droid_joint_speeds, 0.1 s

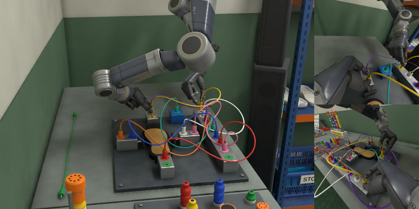R joints -2 49 -136 93 -28 -31 141, 106 167 86, -50 40 -77, 64 77 0, 0, tips 11 37 124, 17 59 126, 7 45 62, -10 43 55, -23 42 51. L joints 92 41 -98 64 93 -95 -66, 256 284 86, -60 -35 -72, -51 86 0, 2, tips 11 -34 124, 16 -56 126, 6 -45 63, -10 -43 56, -22 -42 51. Torso joints 760. Base. Camera -232 1395 593, 35 -86 -38, -92 -38 0

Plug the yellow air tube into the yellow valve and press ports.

[0.00, -0.01, 0.01, -0.02, -0.01, 0.01, 0.00, 1.00, -0.003, -0.014, 0.003, 0.000, 0.000, 0.000, 0.000, 0.000, 0.000, 0.000, 0.000, 0.000, 0.000, 0.000, 0.000, 0.00, 0.00, 0.00, -0.01, 0.00, 0.00, 0.00, 1.00, -0.001, 0.015, 0.005, -0.003, -0.014, 0.009, 0.000, 0.000, 0.000, 0.000, 0.000, 0.000, 0.000, 0.000, 0.000, 0.000, 0.000, 0.000, 0.00]
